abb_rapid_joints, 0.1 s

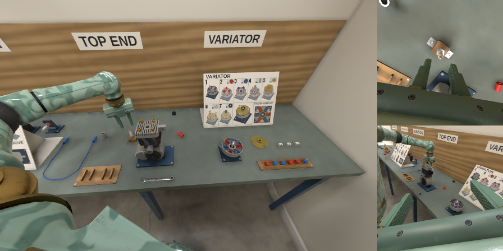R joints 10 38 29 131 -89 97 -87, 353 -235 352, 25 96 -12, 91 -19 36, 110. L joints 64 77 -63 92 115 -102 -83, 437 504 120, -1 0 -100, 79 -62 0, 34. Torso joints 323. Base. Camera 146 35 562, 65 30 -70, 43 -90 0
T_ROB_R: MoveAbsJ [10.3,37.9,29.3,130.6,-88.7,96.5,-86.7], vmax, fine, tool0;
T_ROB_R: g_MoveTo 110.0;
T_ROB_L: MoveAbsJ [64.0,77.4,-63.1,91.8,114.8,-101.9,-83.3], vmax, fine, tool0;
T_ROB_L: g_MoveTo 34.4;
Set_torso [322.7];
Set_base [0.0,0.0,0.0];

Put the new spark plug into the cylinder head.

T_ROB_R: MoveAbsJ [10.2,37.9,29.3,130.6,-88.7,96.5,-86.8], vmax, fine, tool0;
T_ROB_L: MoveAbsJ [62.1,77.0,-63.8,91.1,112.2,-98.0,-79.2], vmax, fine, tool0;
